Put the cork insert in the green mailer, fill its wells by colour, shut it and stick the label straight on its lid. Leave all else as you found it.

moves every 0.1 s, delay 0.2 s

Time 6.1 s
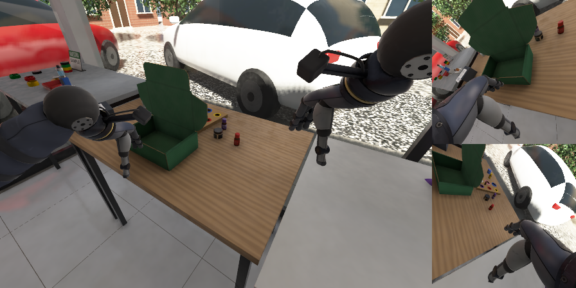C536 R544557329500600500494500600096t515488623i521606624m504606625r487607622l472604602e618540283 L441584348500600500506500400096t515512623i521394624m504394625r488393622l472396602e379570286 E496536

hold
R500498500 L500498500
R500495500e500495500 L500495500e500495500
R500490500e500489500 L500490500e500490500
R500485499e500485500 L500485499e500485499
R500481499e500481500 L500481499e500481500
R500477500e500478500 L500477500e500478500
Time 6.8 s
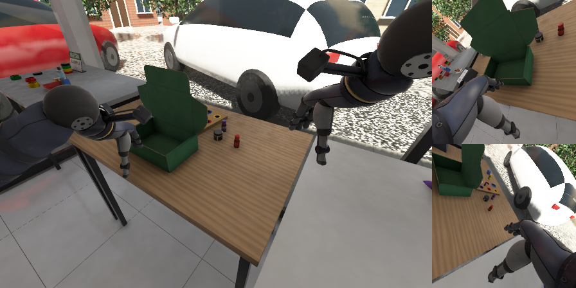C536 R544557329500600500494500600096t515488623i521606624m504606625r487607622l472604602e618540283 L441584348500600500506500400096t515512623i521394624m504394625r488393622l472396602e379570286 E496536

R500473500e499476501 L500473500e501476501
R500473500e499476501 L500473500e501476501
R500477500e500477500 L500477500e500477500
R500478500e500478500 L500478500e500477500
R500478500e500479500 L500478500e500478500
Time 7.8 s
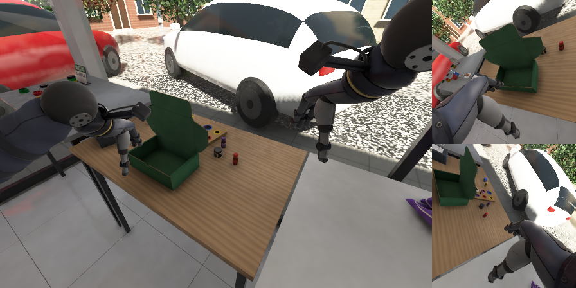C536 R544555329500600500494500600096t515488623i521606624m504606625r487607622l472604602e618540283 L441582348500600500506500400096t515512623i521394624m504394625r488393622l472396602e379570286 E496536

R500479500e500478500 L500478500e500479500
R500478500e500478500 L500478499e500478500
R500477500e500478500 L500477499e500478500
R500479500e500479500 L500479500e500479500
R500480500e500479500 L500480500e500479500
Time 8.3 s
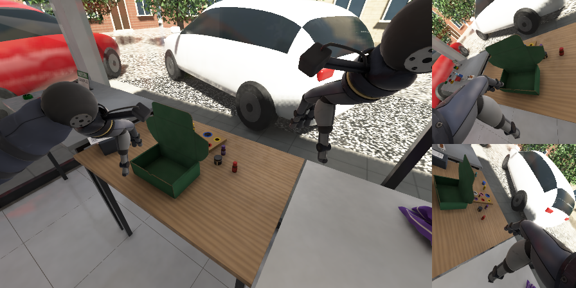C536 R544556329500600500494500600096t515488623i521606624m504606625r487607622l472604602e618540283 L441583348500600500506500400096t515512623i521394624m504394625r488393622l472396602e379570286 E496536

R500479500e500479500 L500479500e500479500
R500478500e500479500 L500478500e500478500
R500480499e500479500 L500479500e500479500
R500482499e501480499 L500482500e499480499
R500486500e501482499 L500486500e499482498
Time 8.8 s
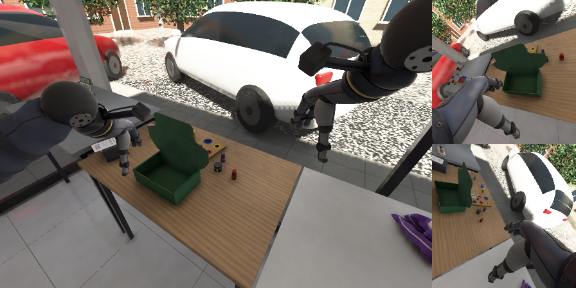C536 R544556329500600500494500600096t515488623i521606624m504606625r487607622l472604602e618539283 L441582348500600500506500400096t515512623i521394624m504394625r488393622l472396602e379569286 E496536

R500490500e501488499 L500490500e499488498
R500495500
L500499500
hold
hold
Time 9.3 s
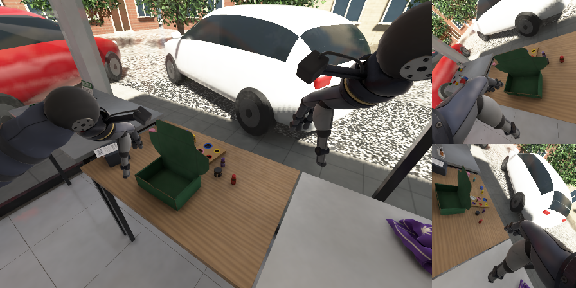C536 R544558329500600500494500600096t515488623i521606624m504606625r487607622l472604602e618540283 L441584348500600500506500400096t515512623i521394624m504394625r488393622l472396602e379570286 E496536

hold
E501504
E505523
E512548
E516567
E516565
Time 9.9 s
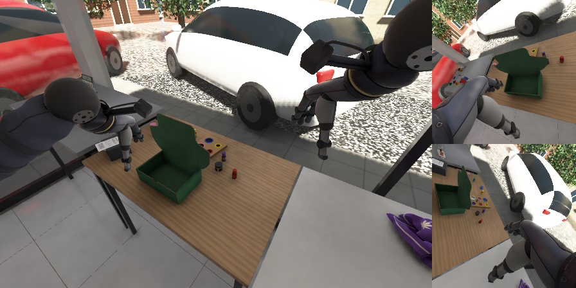C539 R546556329500600500495500600096t515488623i521606624m504606625r487607622l472604602e619539282 L442583349500600500505500400096t515512623i521394624m504394625r488393622l472396602e380568287 E496539

E511544
hold
hold
hold
hold
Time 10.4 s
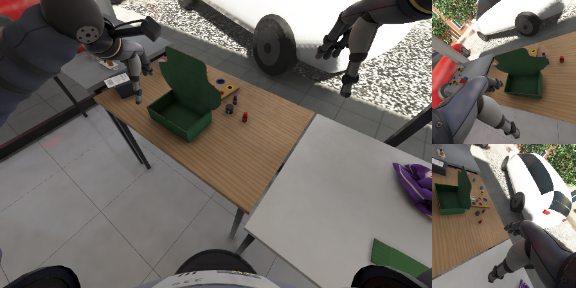C554 R552551328500600500501500600096t515488623i521606624m504606625r487607622l472604602e622534277 L450578354500600500499500400096t515512623i521394624m504394625r488393622l472396602e384563297 E500554

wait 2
R500499500 L500499500
R500494500e500493500 L500494500e500494500
R500485500e500485500 L500486499e500485500
R500479499e500480500 L500479499e500480500
R500478499e500479500 L500477499e500479500
R500480500e500479500 L500479500e500479500
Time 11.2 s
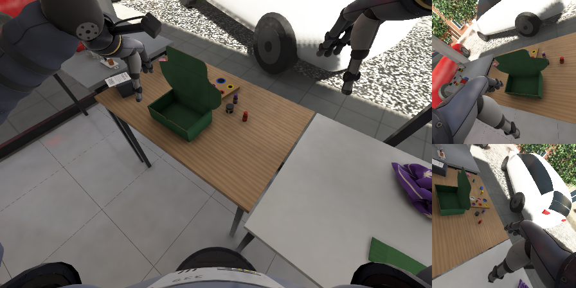C554 R552551328500600500502500600096t515488623i521606624m504606625r487607622l472604602e622532276 L450578355500600500499500400096t515512623i521394624m504394625r488393622l472396602e384562297 E500554

R500486500e500484500 L500486500e499484499
R500494500
hold
hold
hold
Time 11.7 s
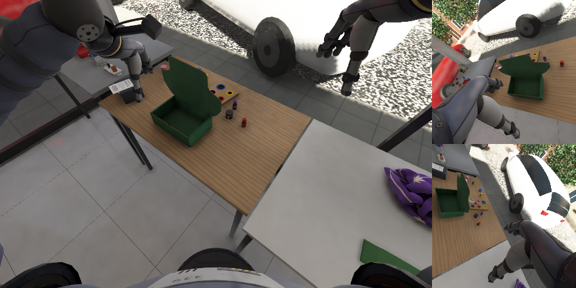C554 R552551328500600500502500600096t515488623i521606624m504606625r487607622l472604602e622534277 L450578354500600500499500400096t515512623i521394624m504394625r488393622l472396602e384563297 E500554

L500499500
hold
L500499500 B500500505
B499500514
B499500524
R498499500 L498500499 B499500532
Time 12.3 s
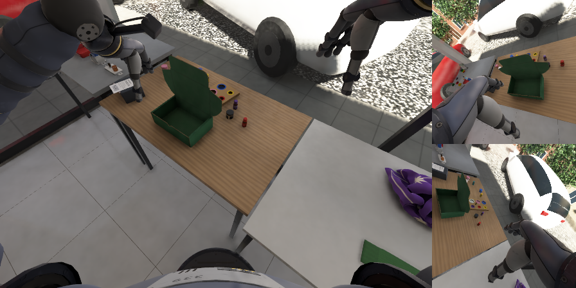C554 R552551328500600500502500600096t515488623i521606624m504606625r487607622l472604602e622533276 L450578355500600500499500400096t515512623i521394624m504394625r488393622l472396602e384563298 E500554

L497500499 B498500540
R498500500 B497500548
B497500555
B497500561
B497500567
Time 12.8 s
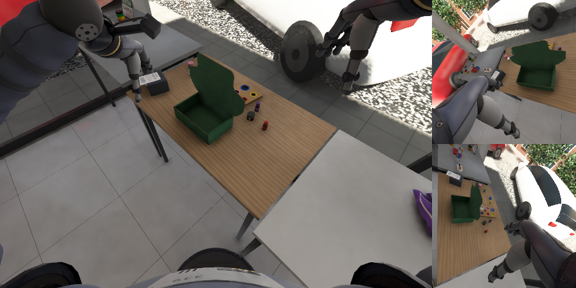C554 R552551328500600500502500600096t515488623i521606624m504606625r487607622l472604602e623533274 L450578354500600500499500400096t515512623i521394624m504394625r488393622l472396602e385563299 E500554

L499500500 B497500571
B497500575
R499499500 B496500578
L499499499 B496500580
B496500580
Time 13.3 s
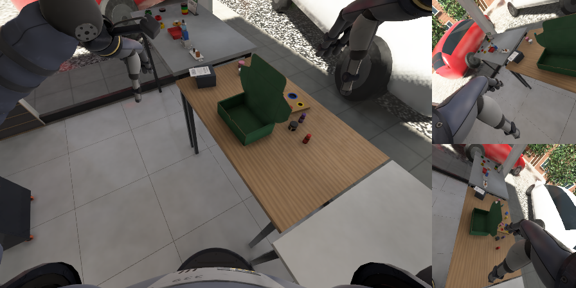C554 R552551328500600500502500600096t515488623i521606624m504606625r487607622l472604602e622533277 L450578354500600500499500400096t515512623i521394624m504394625r488393622l472396602e383563297 E500554

B496500580
B496500579
B496500577
B496500573
L501500499 B497500568
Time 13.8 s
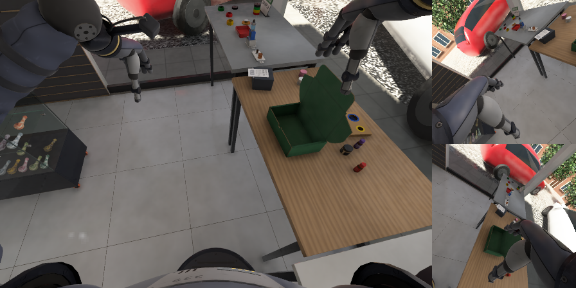C554 R551551328500600500502500600096t515488623i521606624m504606625r487607622l472604602e623533273 L450578354500600500499500400096t515512623i521394624m504394625r488393622l472396602e386563300 E500554

B497500563
B497500557
B497500550
R501500499 B498500542
L501499500 B499500534
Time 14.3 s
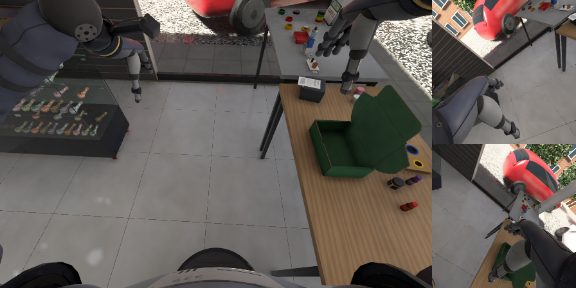C554 R552551328500600500502500600096t515488623i521606624m504606625r487607622l472604602e622533277 L450578354500600500499500400096t515512623i521394624m504394625r488393622l472396602e383563297 E500554

B499500526
L502500501 B499500517
R502500500 B499500508
R502500499 B502500501
B509500495
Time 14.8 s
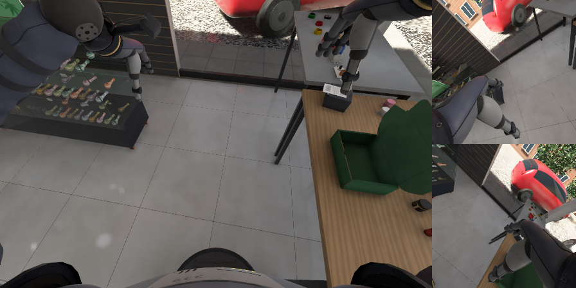C554 R552551328500600500502500600096t515488623i521606624m504606625r487607622l472604602e622533276 L450578354500600500499500400096t515512623i521394624m504394625r488393622l472396602e384563297 E500554

L501500501 B517500491
B525500486
B533499483
B541499479
B547499478
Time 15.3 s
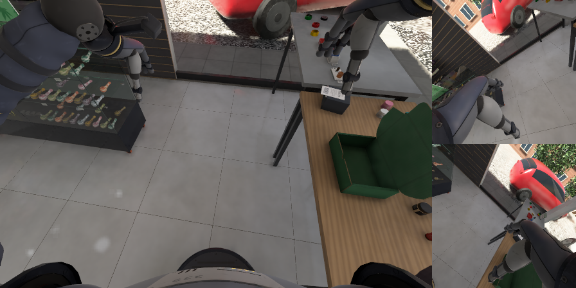C554 R552551328500600500502500600096t515488623i521606624m504606625r487607622l472604602e622534276 L450577355500600500499500400096t515512623i521394624m504394625r488393622l472396602e383563295 E500554

B552499476
R501500501 B557498472
B561498470
B565498470
B568498470
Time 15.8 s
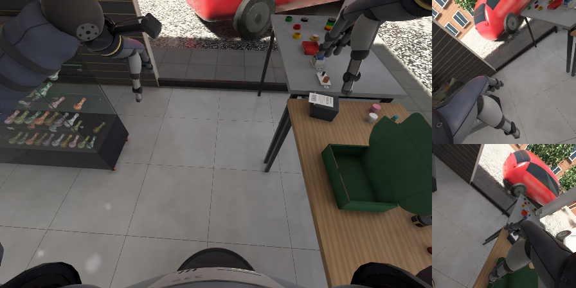C554 R552551328500600500502500600096t515488623i521606624m504606625r487607622l472604602e621534275 L450578355500600500499500400096t515512623i521394624m504394625r488393622l472396602e383563293 E500554

L501500501 B569498468
B569498468
B569498468
R501500499 B568498468
B565498469
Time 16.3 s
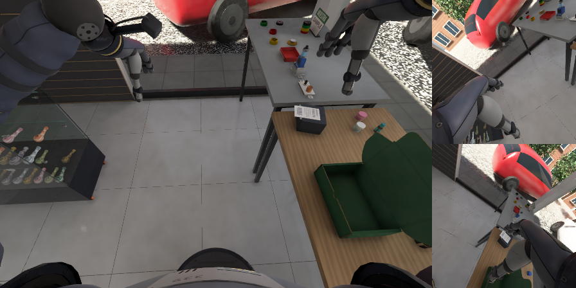C554 R552551328500600500502500600096t515488623i521606624m504606625r487607622l472604602e621533274 L451578355500600500499500400096t515512623i521394624m504394625r488393622l472396602e383563292 E500554

B562498471
B558498474
B553498476
B547499479
B541499482
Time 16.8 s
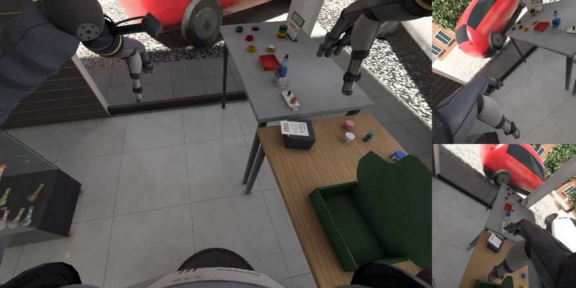C555 R552551328500600500502500600096t515488623i521606624m504606625r487607622l472604602e621533274 L450578354500600500499500400096t515512623i521394624m504394625r488393622l472396602e383563293 E500554

R499499498 L499499497 B534499485
B526499488
B518499492
B510499496
B504499498
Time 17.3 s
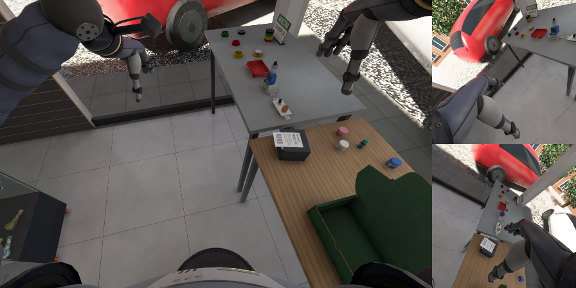C555 R552551328500600500502500600096t515488623i521606624m504606625r487607622l472604602e622533276 L450578354500600500499500400096t515512623i521394624m504394625r488393622l472396602e384563296 E500554

B501499494
B502499485
B505499476
B507499469
R503501502 L503501503 B509499464
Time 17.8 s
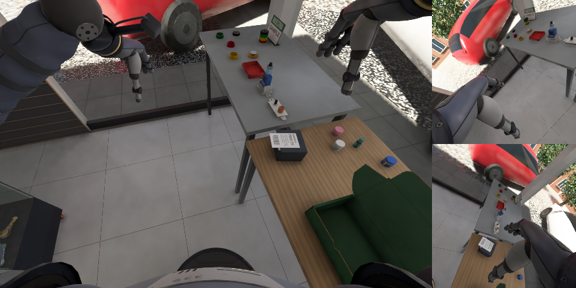C554 R552551328500600500502500600096t515488623i521606624m504606625r487607622l472604602e622534278 L450577355500600500499500400096t515512623i521394624m504394625r488393622l472396602e383563297 E500554

B510499458
B512499451
B513499445
B514499440
B515498435
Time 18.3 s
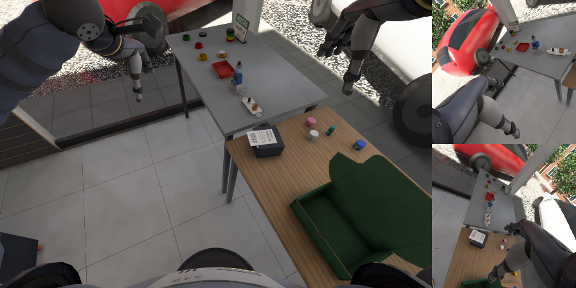C554 R552551328500600500502500600096t515488623i521606624m504606625r487607622l472604602e621534279 L451578355500600500499500400096t515512623i521394624m504394625r488393622l472396602e382563294 E500554

B516498430
L502500500 B517498428
R501500499 B518498426
B518498423
B518498421
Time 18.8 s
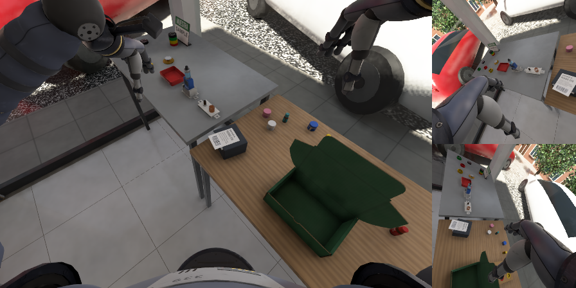C554 R552551328500600500502500600096t515488623i521606624m504606625r487607622l472604602e620534279 L451578355500600500499500400096t515512623i521394624m504394625r488393622l472396602e382563293 E500554

R501500499 B519498420
B519498420
B518498421
B517498423
L500499499 B517498425
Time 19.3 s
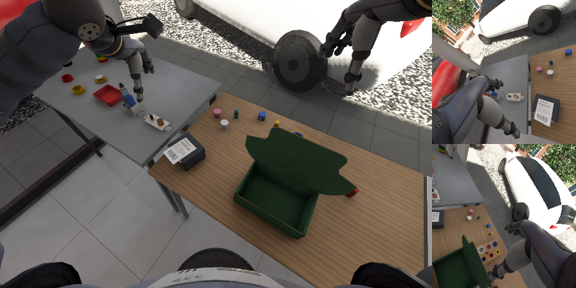C554 R552551328500600500502500600096t515488623i521606624m504606625r487607622l472604602e620534279 L451578355500600500499500400096t515512623i521394624m504394625r488393622l472396602e382563293 E500554

B516498429
B515498433
B514498437
B513498442
B512498448
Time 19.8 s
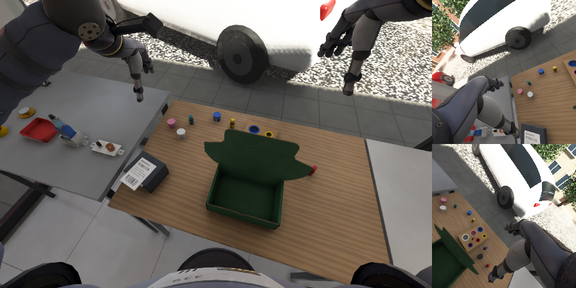C554 R552551328500600500502500600096t515488623i521606624m504606625r487607622l472604602e621534278 L451578355500600500499500400096t515512623i521394624m504394625r488393622l472396602e382563294 E500554

L499500499 B510498455
R499500500 B508498462
R498499500 B507498468
R498499499 L498499498 B505498474
B503498482
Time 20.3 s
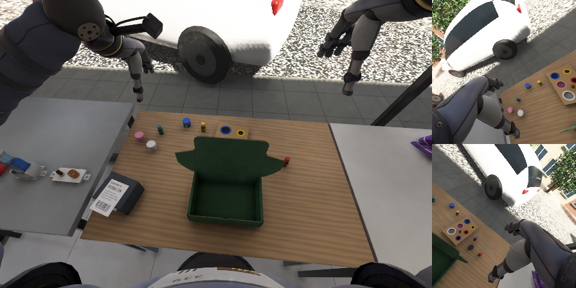C554 R552551328500600500502500600096t515488623i521606624m504606625r487607622l472604602e622534276 L451578355500600500499500400096t515512623i521394624m504394625r488393622l472396602e384563297 E500554

B502498489
L499500499
R499500500
hold
hold
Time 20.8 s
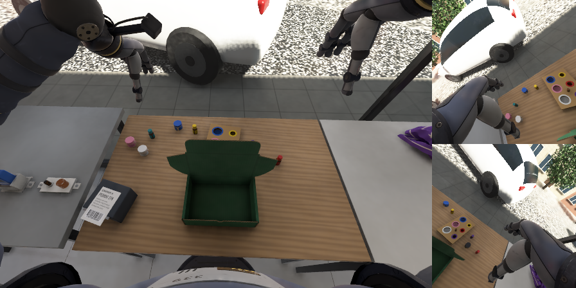C554 R552551328500600500502500600096t515488623i521606624m504606625r487607622l472604602e622534276 L450578354500600500499500400096t515512623i521394624m504394625r488393622l472396602e384563297 E500554

hold
B500500500
Li498500500m500512501r500507501l500501501
Li496500500m500543488r500533498l501518507
Li495500500m501558464r501561474l505549500
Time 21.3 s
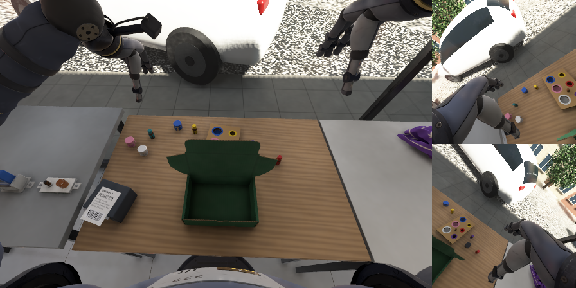C554 R552551328500600500502500600096t515488623i521606624m504606625r487607622l472604602e622534277 L450578355500600500499500400096t515512623i521394624m504394625r488393622l472396602e384563297 E500554

Lm502544455r502555453l507562474
Li498500500m502520466r500530452l505543454
Lm501505485r500508472l501516460
Lm500502493r501501488l500500481
Lm500500495l500500494
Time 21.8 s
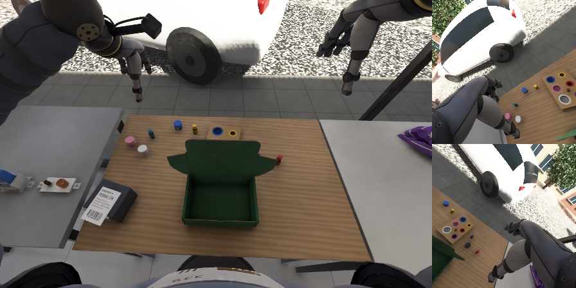C554 R552551328500600500502500600096t515488623i521606624m504606625r487607622l472604602e622534276 L450578354500600500499500400072t515512623i516396624m506455583r489459579l478461581e384563297 E500554

Rm500499500 Lr501499497l501500498
Ri498500500m500488501r500494501l500499500 Ll501500498
Ri496500500m500457488r500467498l502482507
Ri495500500m502442464r502438474l505451500
Rm502456455r502445453l507438474
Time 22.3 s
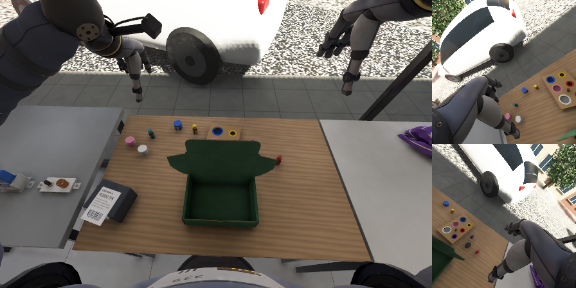C554 R552551328500600500502500600096t515488623i521606624m504603626r487606622l472604602e622534276 L450578355500600500499500400072t515512623i515394624m506456575r490460567l479461561e384563297 E500554

Ri498500500m502480465r503469452l505456455
Rl503484459
Rm500498493r500499491l500499480
Rm500500496r500500497
R498504502500498500500t500507501i500493501r500501496l500501497
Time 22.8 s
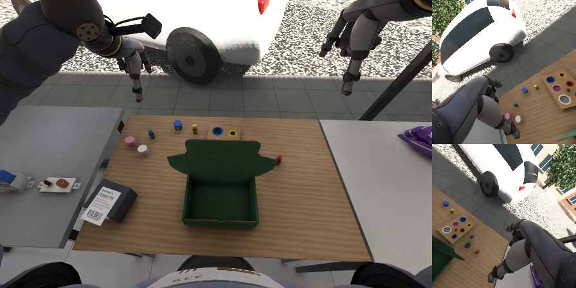C554 R552551328500600500502500600072t515488623i516605624m506543578r490539571l478538564e622534276 L450578355500600500499500400072t515512623i515394624m506456574r490460566l479461560e384563297 E500554

R494512507500495500500t500512501i500489501
R490523513501491499500t500513501i500488501
R485534520502487498500t500513500i500487500l501500500
R481542523502485498500t500513500i500486500
R480545523501484499500t500513500i500488500
